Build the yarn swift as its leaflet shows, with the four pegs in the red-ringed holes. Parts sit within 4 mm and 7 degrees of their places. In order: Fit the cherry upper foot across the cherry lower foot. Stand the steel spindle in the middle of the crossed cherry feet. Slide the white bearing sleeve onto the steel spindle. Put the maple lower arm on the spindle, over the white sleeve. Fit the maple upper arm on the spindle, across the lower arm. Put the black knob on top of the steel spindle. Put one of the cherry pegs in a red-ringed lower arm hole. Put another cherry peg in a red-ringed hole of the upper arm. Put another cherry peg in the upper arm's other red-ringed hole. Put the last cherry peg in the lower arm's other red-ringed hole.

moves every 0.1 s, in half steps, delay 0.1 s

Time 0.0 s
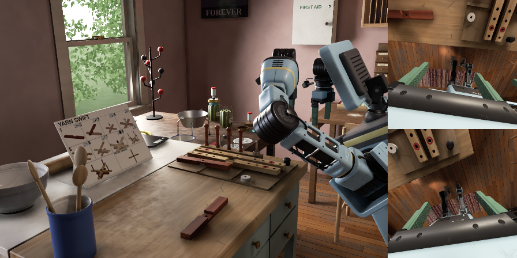C516 R626602625499600499565501576110e679570677 L576588574500600499565500576110e556570509

hold
R500496500e493506503 L500496500
R500486498e480512506 L500486500e502486498
R500472498e474510505 L502472498e505472497
R500460500502500500500e475500503 L502460498e507462497
R502450498e478490497 L502450498502500502500e508456500
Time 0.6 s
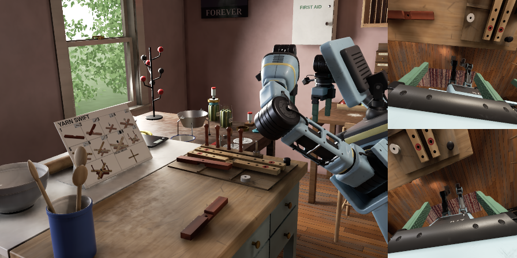C516 R626596625499600500565501576110e674572677 L576583574500600499565500576110e557565509

R502450498502500502500e482482496 L502450498e508456500
R500452498e489478496 L500452498e506458499
R500456500e493474494 L500454500e506458499
R500460500e497472495 L500458500e507458497
R502460500e499468494 L502460498e507458497
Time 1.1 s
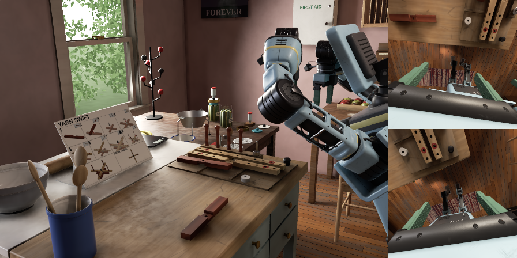C516 R626583625498600500565501576110e671565676 L576569574499600500565500576110e559553508

R502456498e506460493 L502458498e507458495
R500456498e508456491 L502456498502500500500e509456496
R500460498502500500500e510458492 L500460498e507458495
R500460498e512456490 L500458498e509456496
R500456500e517454487 L500454500500500502500e513452497
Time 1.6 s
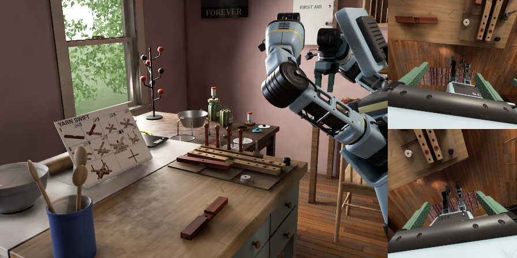C516 R627572624498600501565500576110e673556674 L577559573499600501565500576110e561544507

R502454500e519454486 L500454500e517452497
R500458502e520458484 L500460502e517456495
R498468502498500500500e522464482 L498468502498500498500e520460494
R495480503e524468483 L493480503e522464492
R495496505498500498500e515486489 L492496507498500498500e513482499
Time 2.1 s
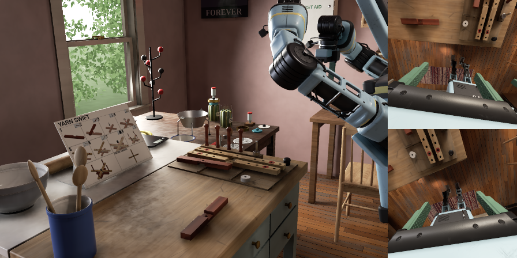C516 R626561624498600501565501576110e679542669 L577547573499600500566500575110e567529506

R495506505 L492508507498500498500
R495506503498500498500
hold
hold
hold
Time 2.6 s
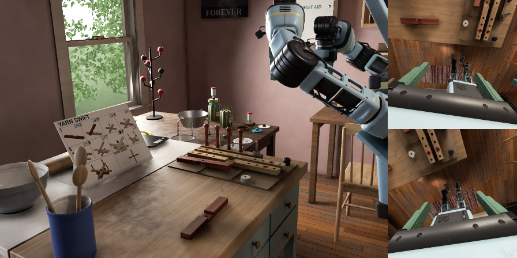C516 R625562625500600499565501576110e679543668 L575549574501600499566500575110e567530506

B501502502
B505507509
R498498500 B510514520
B516522531
B519529539
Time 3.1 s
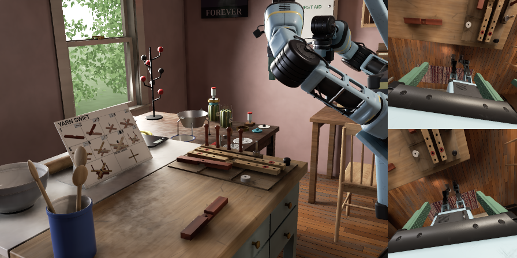C516 R619562622499600499562501578110e673543667 L571548569500600499563501578110e565530502

B521532543
B522532543
B521530541
B517526535
B513519527
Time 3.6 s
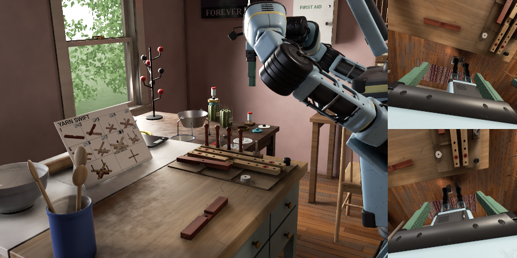C516 R586562603500600499549500587110e631543657 L548549543501600500549500587110e554530475

B508511516
B504505508
B507507511
B516514524
B525523539
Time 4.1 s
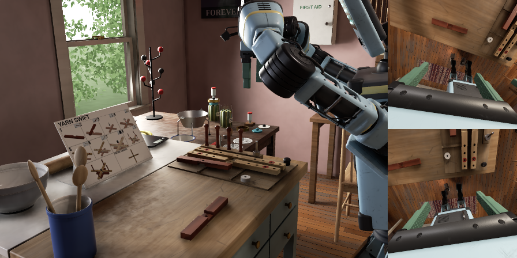C516 R580561598499600499544501590110e621543654 L545548537500600499544501590110e552530469

B531529549
B534532552
B532530549
B527525541
B518517529
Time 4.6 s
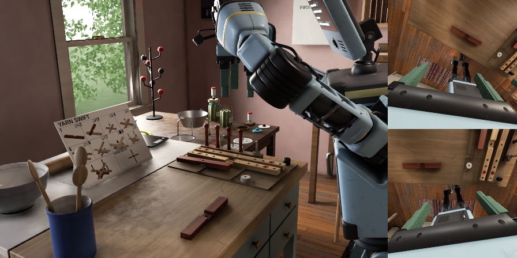C516 R548562576500600499528500596110e583543640 L524549509501600500528500596110e546530446

B508508514
hold
hold
hold
hold
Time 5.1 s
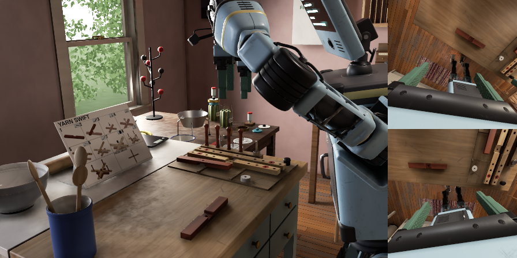C516 R544561572500600499524501597110e572543635 L523548504500600500524500597110e545529439

hold
hold
hold
hold
hold
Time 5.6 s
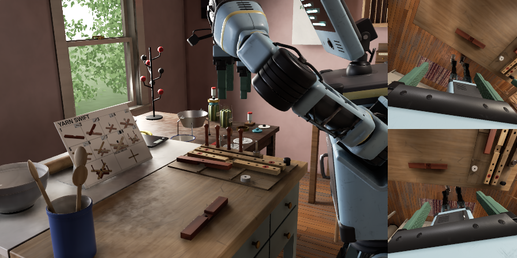C516 R543562572500600499524501597110e572543634 L522548504500600500524500597110e545529439

R494498507 L504500493
R490496520e512490511 L512500482e514494481
R484504539502500500500e525482526 L523500468e533486462
R477516559e536482540 L534498454e546482448
R468532575500502500500e545486550 L540500447e551486443
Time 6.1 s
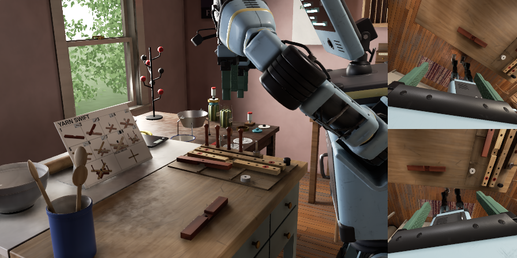C516 R540562578500600500524500597110e574541637 L525549499500600500524500597110e548528435

R459538585500504502500e549484549 L540500445e546496444
R456542591501506504500e550484545 L535500452
R458546591503508505500e541498539 L526500463
R459546589503510507500e529516537 L518500475
R459546587502512509490e523528536 L511498486
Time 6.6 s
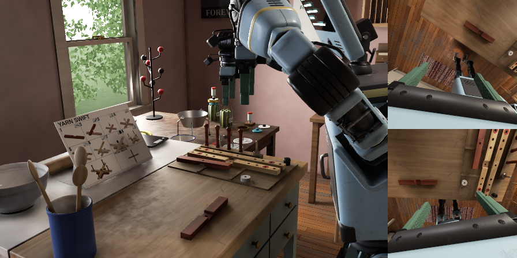C516 R528574603496600501530500595110e588539651 L534548486500600500524500597110e559528421

R459552589503512507500e516534532 L506502493
R457548589502512509475
R457548587504512509500
R459550587504512509482
R459552585505512507500
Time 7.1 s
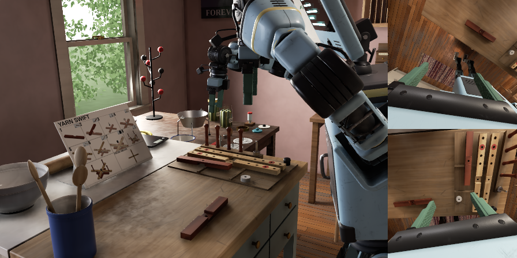C516 R518586625490599504540500592077e591547657 L535548485500600500524500597110e559529420

R459556585505512507484
R462560582505512507500
R465564580504512509497
R466568575504512509500
R467574569505512507500e493528503
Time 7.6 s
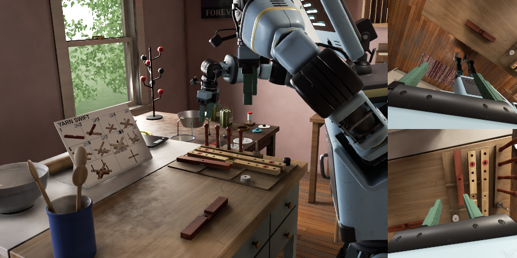C516 R508602647484598509550500587051e591555661 L535548485500600500524500597110e559529420

R468582563505510507500e490530498
R472586557505508507500
R478590546503506505500
R484600537502504502500
R486592528
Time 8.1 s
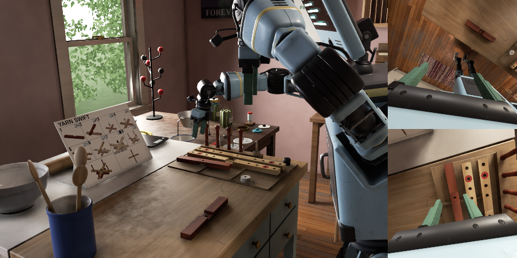C516 R501626663481597514557500582051e589565660 L535549485501600500524500597110e560528420

R490582518502502502500
R494568509
R499554504 L500500500
R500536502
R500522500
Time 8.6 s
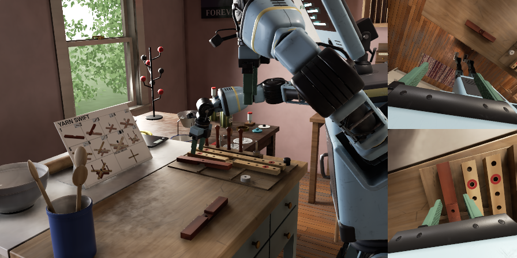C516 R499645667480597515558500582051e586576658 L535548485500600500524500597110e559528420

R500510500
hold
hold
R491506496
R485516493500502500500
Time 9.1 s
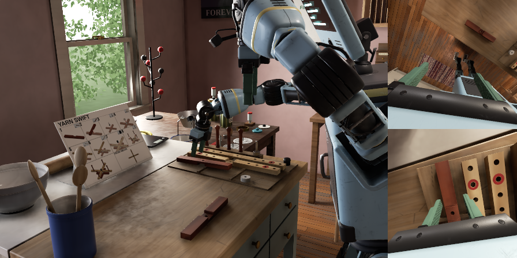C516 R498647667480597515558500582051e585577658 L535548485500600500524500597110e559528420

R487526493
R492530498
R496530499
R500528500
R502518500
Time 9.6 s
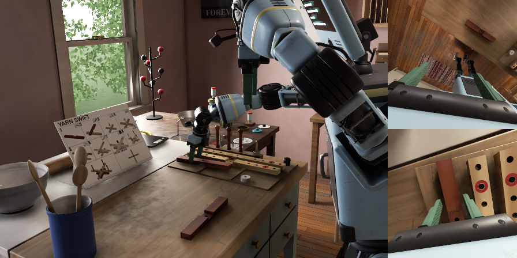C516 R496654666480597515559500581051e582580655 L535548485500600500524500597110e559529420

R500510500
hold
hold
hold
R500500500500500500460
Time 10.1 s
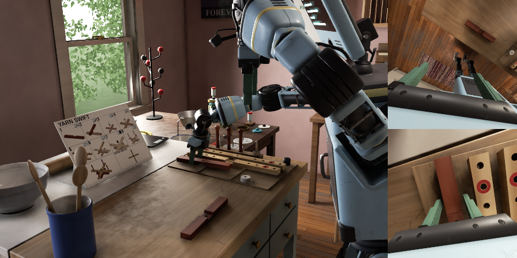C516 R496656666480597515559500581051e582582654 L535548485500600500524500597110e559528420

R500500500500500500460
R500500500500500500460
R500500500500500500490
R500500500500500500490
R500500500500500500490
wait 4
R500486500
R501472496
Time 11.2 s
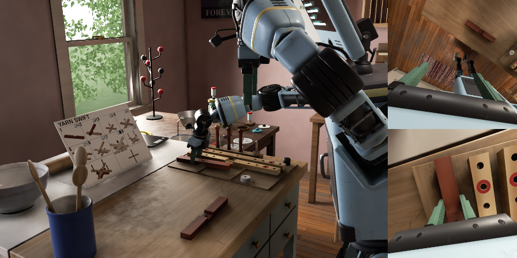C516 R496656666480597515559500581035e582582654 L535548485501600500524500597110e559529420

R499466475
R501470449
R500476420
R498480402e486478491
R499486389500496500500e479480483
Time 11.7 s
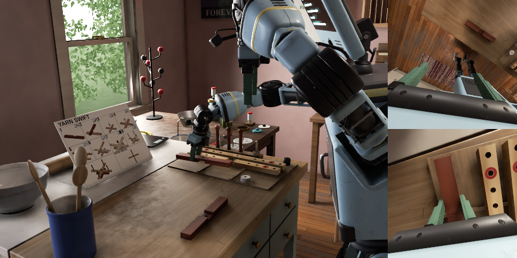C516 R496648650479597515559500581035e581576655 L535548485500600500524500597110e559529420

R499490387e476486479
R497490387500496502500e473490472
R499496387500494500500e468494467
R497494389500494500500e467494462
R499498387500496500500e464498456
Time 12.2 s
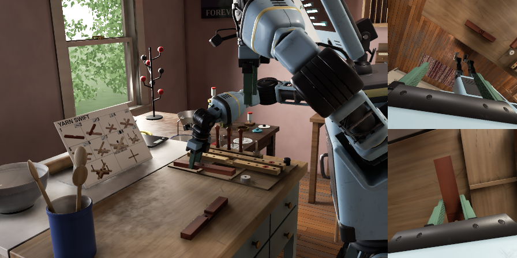C516 R495646623478596515555500583035e576574649 L535548485500600500524500597110e559529420

R497494387500496502500e465496452
R497494387500494502500
R499498389500494502500
R499496387500494502500
R497498387
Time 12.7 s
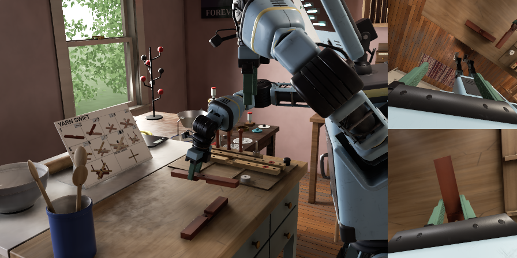C516 R495645589476596514551500586035e564573632 L535548485501600500524500597110e559529420

R497498387502496500500
R497502387502496500500
R499504389500496502500
R499508398
R499510410
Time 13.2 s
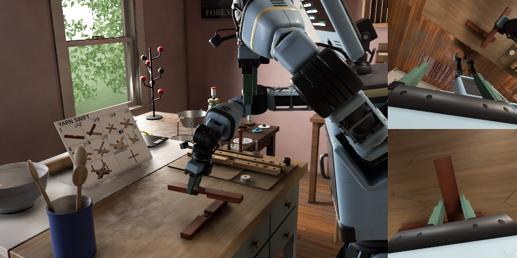C516 R495646562475596514548500587035e557575614 L535548485500600500524500597110e559529420

R499516428
R499520447
R499518467
R499514485
R501510496
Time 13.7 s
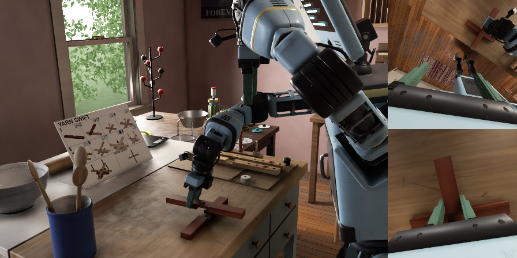C516 R494650547475596514549500587035e555579599 L535548485500600500524500597110e559529420

hold
hold
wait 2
R502502498
R505504497500502500500
R507506497
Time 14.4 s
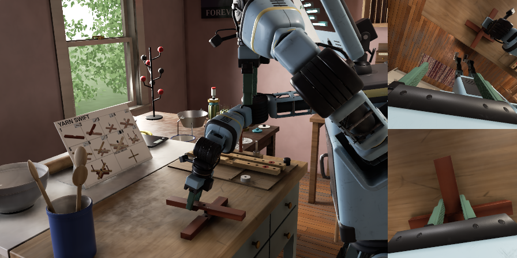C516 R495652546475596514549500587035e555580598 L535548485500600500524500597110e559529420

R507504497
R504504499500502500500
R504506499
R502508498
R500508500
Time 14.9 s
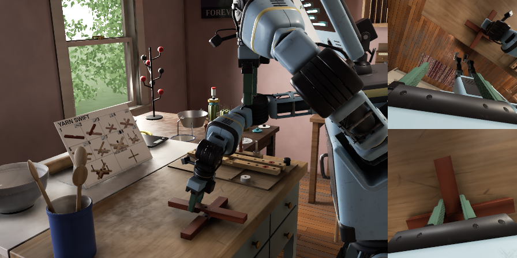C516 R496653546475596514550500587035e555581598 L535548485500600500524500597110e559529420

R500508500
R500510500
R500510500
R500510500
R502510500
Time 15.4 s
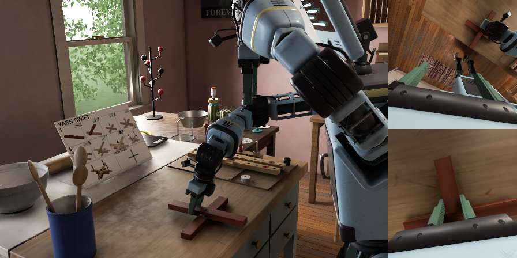C516 R496656546475596514550500587035e555582597 L535548485500600500524500597110e559529420

R502508500
R500508500
R500510500
R500512498
R500500500500500500500
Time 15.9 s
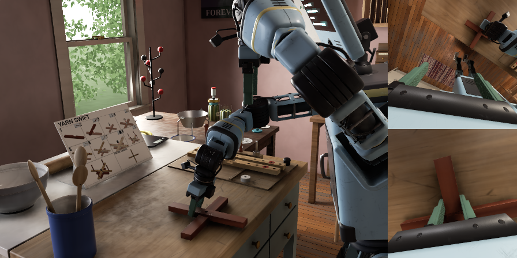C516 R496657546475596514550500587035e556583597 L535548485500600500524500597110e559529420

hold
hold
hold
hold
hold
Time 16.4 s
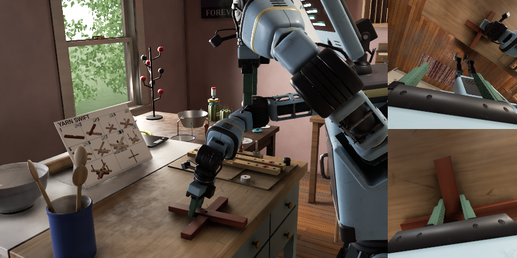C516 R496657546475596514549500587035e555583597 L535548485500600500524500597110e559529420

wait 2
R502500500502500500500
R502502500
R500506498
R500510498
R500512498
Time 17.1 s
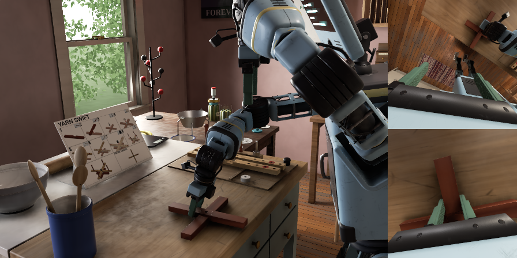C516 R496657546475596515549500587035e556583597 L535548485500600500524500597110e559529420

R500496500
hold
hold
hold
hold
hold
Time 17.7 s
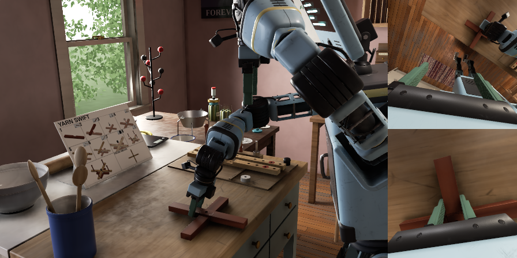C516 R496657546475596515549500587035e556583597 L535548485500600500524500597110e559529420

R500500498
R500504498
R502506500
R502508500
R500508500
R500508500
